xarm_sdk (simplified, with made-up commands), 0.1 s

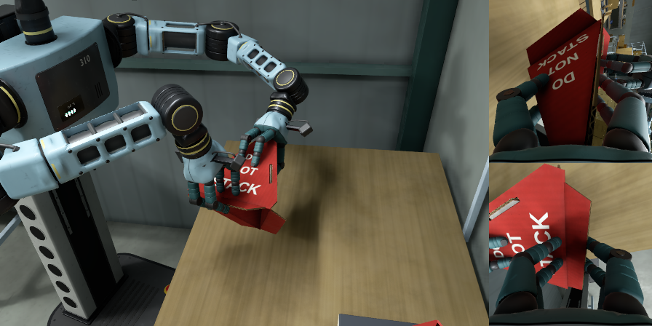R 541 -112 218, 17 22 -96, -8 -97 -24, 27, tips 18 -20 131, 19 23 132, -19 23 132, -19 -20 131. L 559 15 198, -6 -87 -49, -21 -47 85, 63, tips 19 41 130, 19 -38 131, -19 -35 131, -19 42 131. Base. Camera 863 -663 761, -35 72 -59, 91 41 -5
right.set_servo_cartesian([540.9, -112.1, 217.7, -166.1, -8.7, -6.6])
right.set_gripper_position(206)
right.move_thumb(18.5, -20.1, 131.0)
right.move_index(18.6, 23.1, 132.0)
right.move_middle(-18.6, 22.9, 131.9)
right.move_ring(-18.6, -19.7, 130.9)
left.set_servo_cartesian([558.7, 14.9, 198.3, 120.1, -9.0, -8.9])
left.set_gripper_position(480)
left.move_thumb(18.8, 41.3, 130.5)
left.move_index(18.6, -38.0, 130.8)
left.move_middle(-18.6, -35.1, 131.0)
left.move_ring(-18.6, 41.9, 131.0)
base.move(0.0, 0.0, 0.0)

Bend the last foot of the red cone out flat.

right.set_servo_cartesian([539.5, -98.4, 234.8, -173.7, -8.7, -7.0])
right.set_gripper_position(82)
right.move_thumb(18.5, -19.1, 131.0)
right.move_index(18.6, 17.2, 130.1)
right.move_middle(-18.6, 15.9, 129.9)
right.move_ring(-18.6, -20.0, 131.1)
left.set_servo_cartesian([558.4, 14.6, 197.7, 120.5, -9.2, -9.2])
left.set_gripper_position(368)
left.move_thumb(18.7, 15.2, 125.6)
left.move_index(19.6, 3.0, 117.8)
left.move_middle(-17.6, 2.9, 118.0)
left.move_ring(-17.6, 3.9, 121.0)
base.move(-0.1, -0.1, 0.0)
